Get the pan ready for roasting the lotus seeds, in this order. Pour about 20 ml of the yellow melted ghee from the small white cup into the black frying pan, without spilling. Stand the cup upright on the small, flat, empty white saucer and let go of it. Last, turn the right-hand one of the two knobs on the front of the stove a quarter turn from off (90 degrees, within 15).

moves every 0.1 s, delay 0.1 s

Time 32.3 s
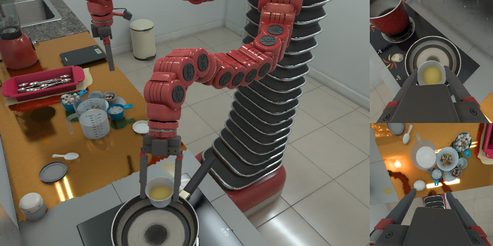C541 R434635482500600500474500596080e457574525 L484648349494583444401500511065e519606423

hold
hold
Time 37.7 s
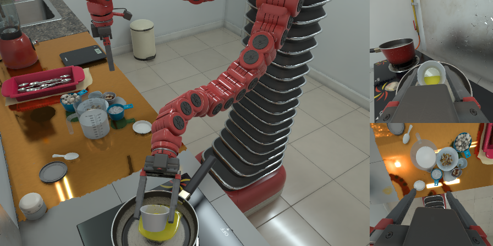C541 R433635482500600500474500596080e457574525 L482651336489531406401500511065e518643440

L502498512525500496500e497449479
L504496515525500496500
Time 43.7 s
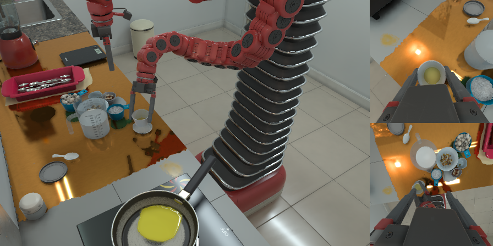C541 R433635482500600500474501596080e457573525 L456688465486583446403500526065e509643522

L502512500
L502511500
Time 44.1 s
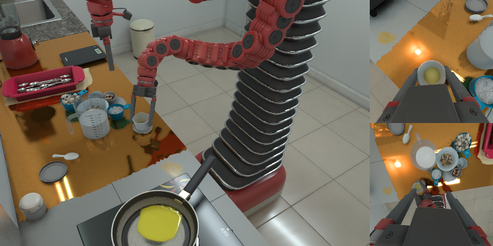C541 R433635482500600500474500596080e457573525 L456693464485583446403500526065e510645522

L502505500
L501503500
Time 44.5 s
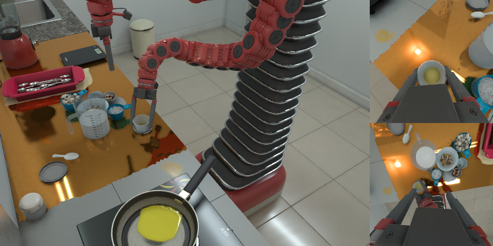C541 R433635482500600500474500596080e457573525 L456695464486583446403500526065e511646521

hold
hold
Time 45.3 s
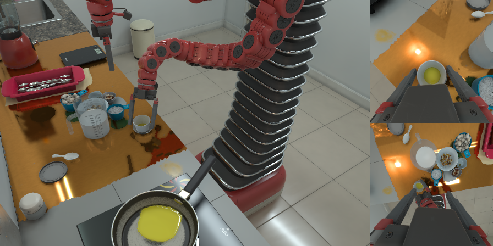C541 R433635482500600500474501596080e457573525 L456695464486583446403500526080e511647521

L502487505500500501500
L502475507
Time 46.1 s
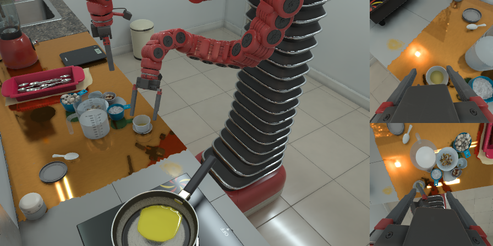C541 R433636482500600500474501596080e457573525 L460682461482581444404499529080e512641525

L536508438491506503496
L537511439491506503497
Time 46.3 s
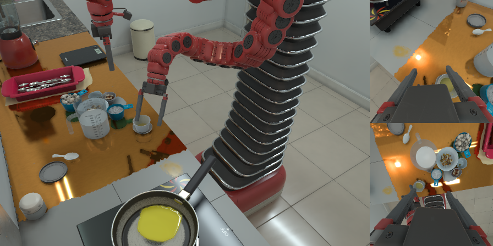C541 R433635482500600500473501596080e457573525 L466682451479578441405499532077e516644522

L537514440492507503500
L538515441492507503497
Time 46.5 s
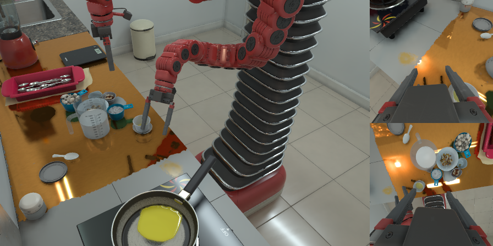C541 R433635482500600500473500596080e457573525 L472684441476575439407499536074e520647519

L539515443493508503500
L541512443493508504497
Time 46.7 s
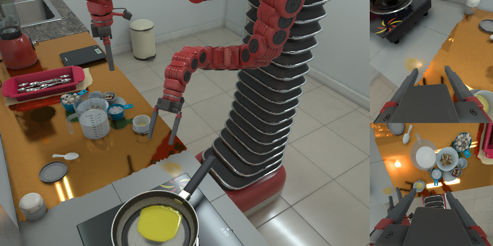C541 R433635482500600500474501596080e457573525 L478686432472573437408499539071e523650516

L543509444493508504500
L545507445493509503497
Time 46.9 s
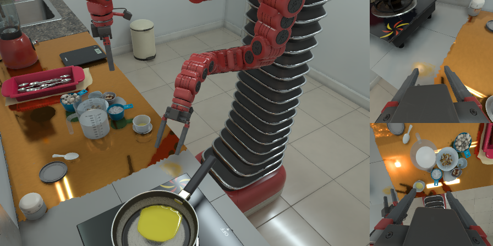C541 R433635482500600500474500596080e457573525 L484689423468570436410499544068e527652511

L546503446493509503500
L546502448494510503497
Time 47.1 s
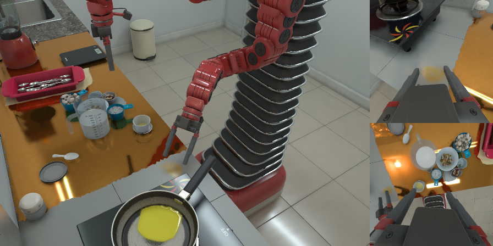C541 R433635482500600500474501596080e457573525 L492690414464567435412499548065e531656505

L546501449494510504500e528523449
L546497448494511505497e528519445
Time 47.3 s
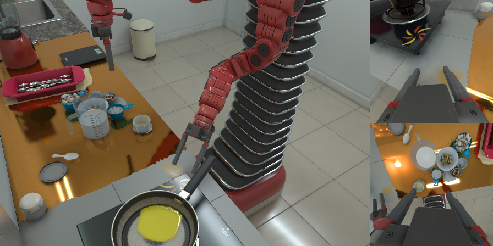C541 R433635482500600500473501596080e457573525 L499691405459564435415500553062e536660498

L546496448494511505500
L545495448494512505497
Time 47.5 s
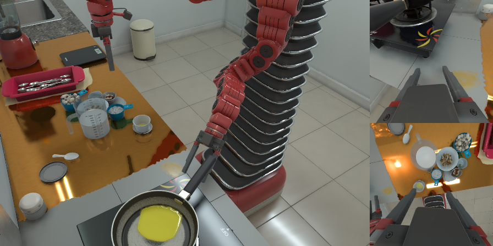C541 R434635482500600500473500596080e457573525 L507691397454560435418500557059e540664489

L544494448493511506500
L542492449493511507497
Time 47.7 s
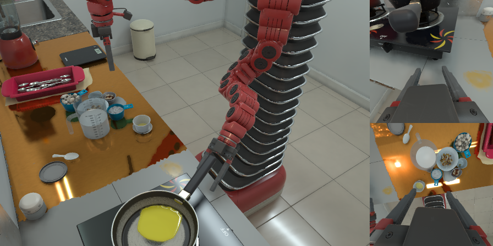C541 R434635482500600500473500596080e457573525 L514691389448557436422500563056e546666480

L541490449492510508500
L535489452492510508497
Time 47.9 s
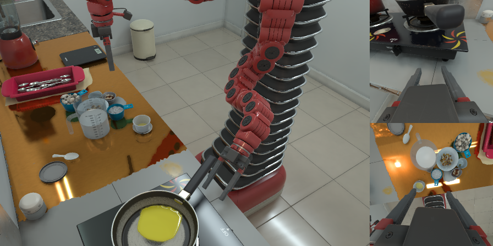C541 R434635482500600500473500596080e457573525 L521690380442553437426500567053e552668470

L531489456493509508500
L526488460493508508497
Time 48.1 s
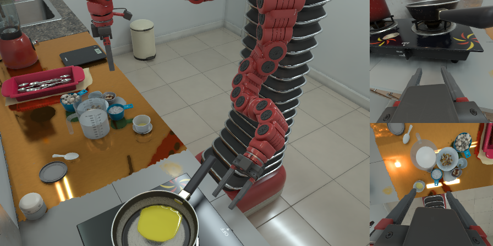C541 R434635482500600500474500596080e457573525 L527689372437547439430500572050e559669461

L522488465494507508500
L517490472495506508497
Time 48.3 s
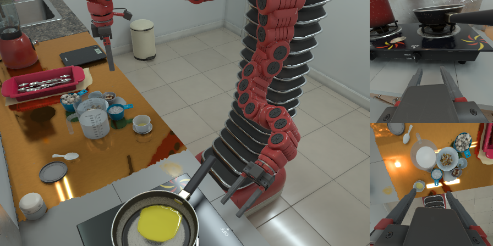C541 R434635482500600500473500596080e457573525 L532687366432542440434500575047e567669453

L513491477495504506500
L509493484496503505497
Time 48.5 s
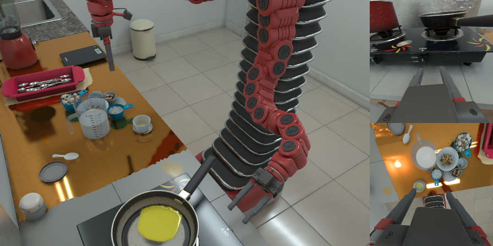C541 R434635482500600500473500596080e457573525 L535686360428537442437500578044e573669448

L506494489
L503496494499501502497
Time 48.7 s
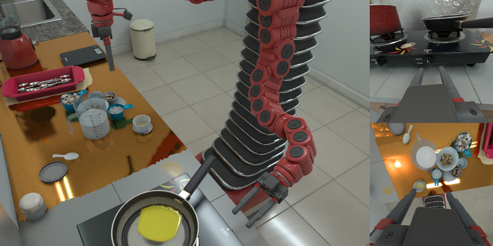C541 R434635482500600500473500596080e457573525 L537685357425533442439500579041e577669445

hold
L500499500500500501497
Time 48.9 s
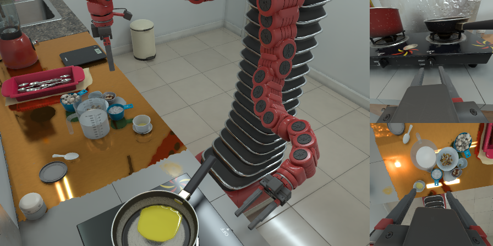C541 R434635482500600500473500596080e457573525 L538684355424531442439500579038e578668443

hold
L501498501500500500497
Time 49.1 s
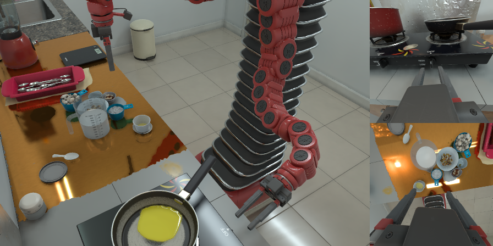C541 R434635482500600500473500596080e457573525 L538685355424531443439499580035e579668443

hold
L500498501500500500497
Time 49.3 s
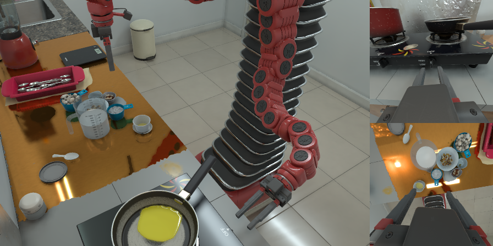C541 R434635482500600500473500596080e457573525 L538685355424531443439499580032e579668443

hold
L499499501500500500495
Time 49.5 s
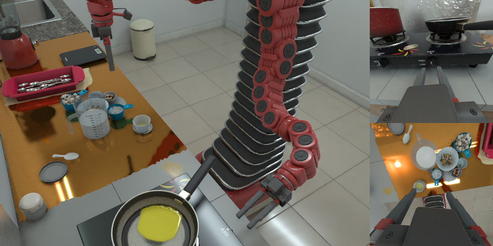C541 R434635482500600500474500596080e457573525 L538684355424531443439499580029e579668443

L495499498499500499500
L491501496
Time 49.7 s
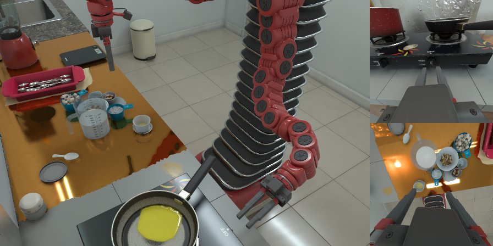C541 R434635482500600500474500596080e457573525 L538684355424531443439499580024e579668443

L486503492
L484504489
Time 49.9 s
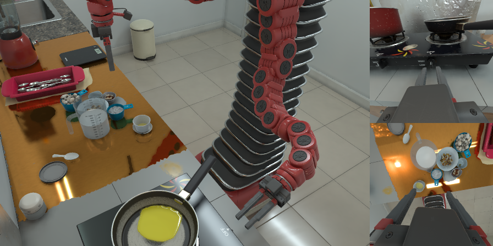C541 R434635482500600500474500596080e457573525 L536685355424531443440500580024e578668442

L484505488
L484505490
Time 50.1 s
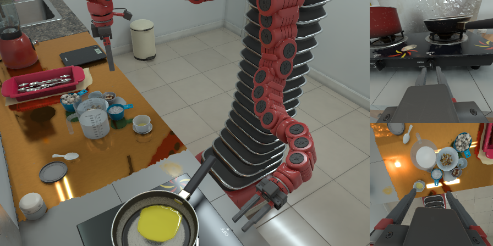C541 R434635482500600500473500596080e457573525 L534686353424531442439500580024e577668441

L488504492
L490502494
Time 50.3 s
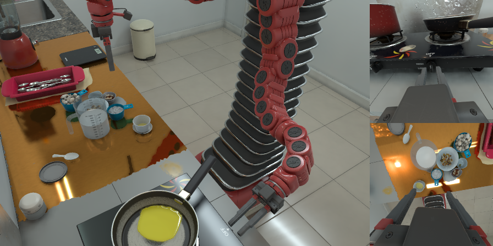C541 R434635482500600500473500596080e457573525 L531687351424531443440500580024e577667439

L493502497
L495500498
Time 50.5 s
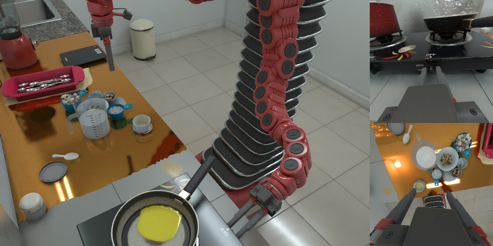C541 R434635482500600500474500596080e457573525 L529687349424531442440500580024e576667438

L498499499
hold
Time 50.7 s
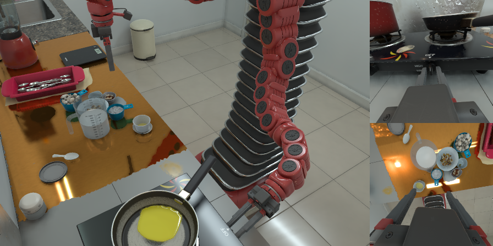C541 R434635482500600500474500596080e457573525 L528688349424531443440500580024e576667438

L501498500499500500495
hold
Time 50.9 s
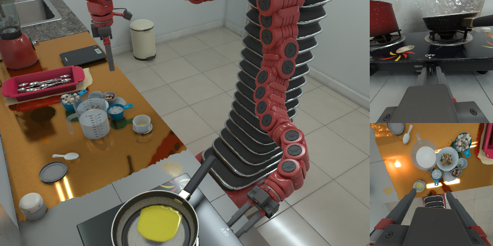C541 R434635482500600500474500596080e457573525 L528688348424531443440500580024e576667438

hold
L500499501500500500495
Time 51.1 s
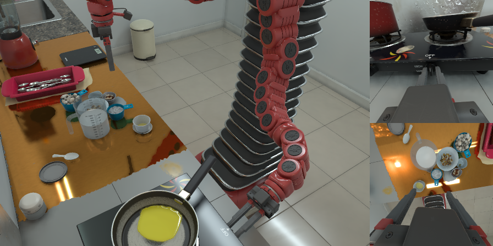C541 R434635482500600500474500596080e457573525 L528688348424531443440500580019e576667437

hold
L500498501500500500496
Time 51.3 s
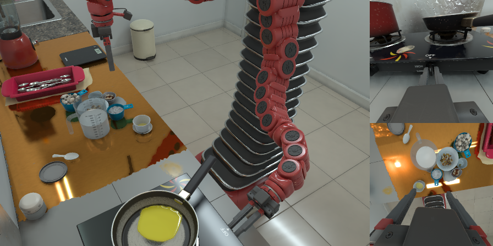C541 R434635482500600500474500596080e457573525 L528688348424531442440501580014e576667437

hold
L500498501500500500497
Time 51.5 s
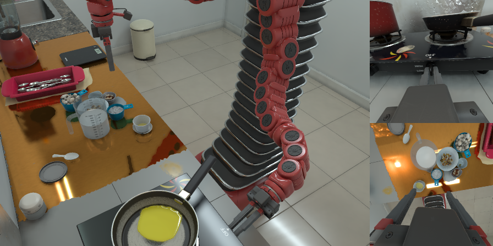C541 R434635482500600500473500596080e457573525 L528688348424531442440500580010e576667437

hold
hold
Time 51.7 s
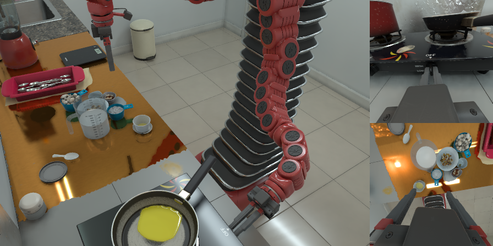C541 R434635482500600500473500596080e457573525 L528688348424531443440500580009e576667437

hold
hold
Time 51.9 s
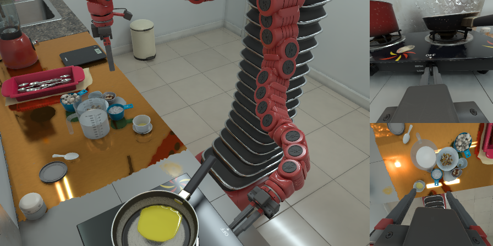C541 R434635482500600500473500596080e457573525 L528688348424531443440500580009e576667437

L500498502503499502500
L500498502506497505500
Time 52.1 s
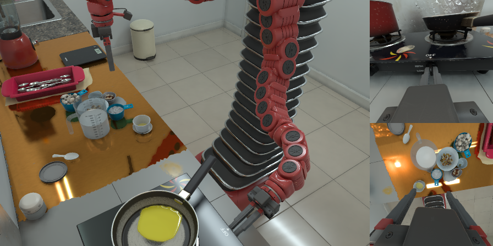C541 R434635482500600500474500596080e457573525 L528688348424531443440500580009e576667437

L500498502513494510500
L500498502519491514500
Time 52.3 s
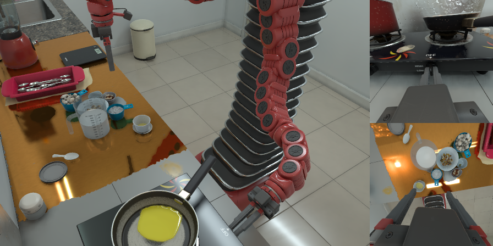C541 R434635482500600500474500596080e457573525 L528688348424531443440498580009e577667437

L500498502527489519500
L500498502533487523500e495492499
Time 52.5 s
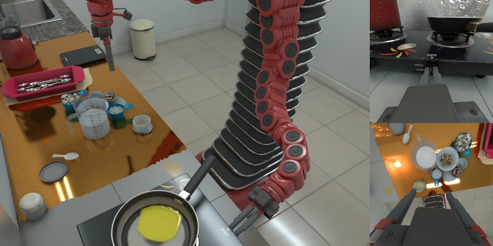C541 R434635482500600500474500596080e457573525 L528688348424531443436483575010e576666437

L500498502538485527500
L500498502541483529505
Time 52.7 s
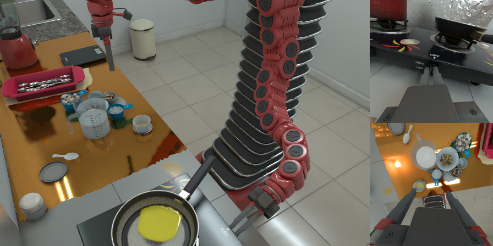C541 R434635482500600500474500596080e457573525 L528688348424531443435467569010e576666437

L500498502542482530500
L499498502542482530505
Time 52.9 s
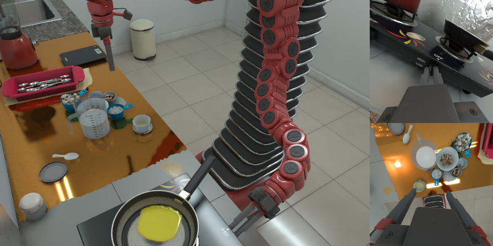C541 R434635482500600500474500596080e457573525 L528688348423531444437444554011e576664436

L499498502540483529500
L499498502538484527500
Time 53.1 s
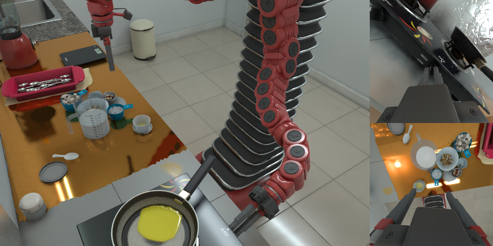C541 R434635482500600500474500596080e457573525 L528688348424531443445423533011e575664437

L499498501533486523500
L499498502528489519500
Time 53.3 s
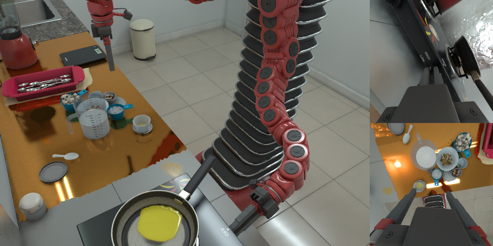C541 R434635482500600500473500596080e457573525 L528688348424530443456411510011e575663437

L498498501521492515500
L498498501515494511500
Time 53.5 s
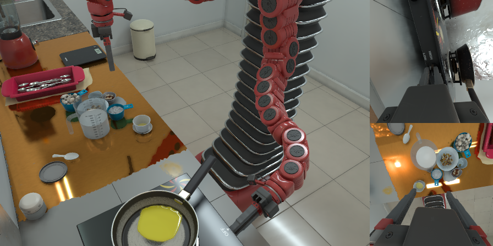C541 R434635482500600500473500596080e457573525 L529688348424531443467406492011e574662437

hold
hold
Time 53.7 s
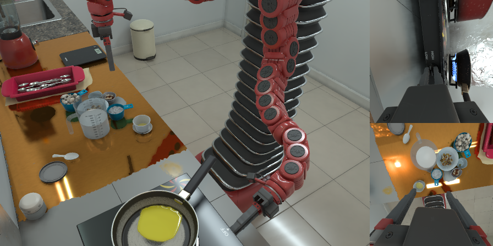C541 R434635482500600500474500596080e457573525 L529688348424531443475405482011e575662437

hold
hold
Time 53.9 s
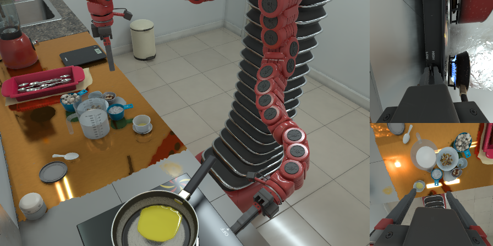C541 R434635482500600500473500596080e457573525 L529688348424531442477405479011e575662437

L498497501501500500513
hold
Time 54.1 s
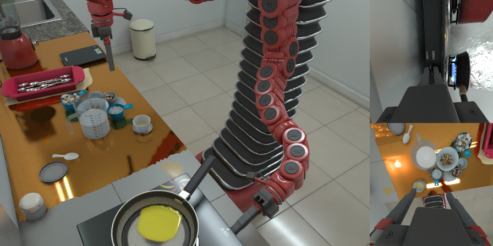C541 R434635482500600500473500596080e457573525 L529688348424531442477405479011e575662437

hold
hold
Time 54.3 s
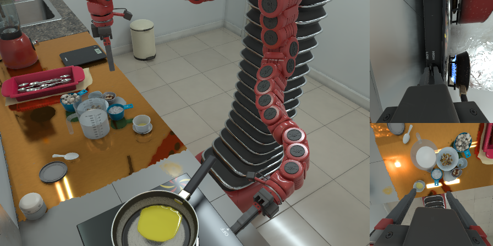C541 R434635482500600500474500596080e457573525 L528688348424531443477405479016e574662437

hold
L503498503
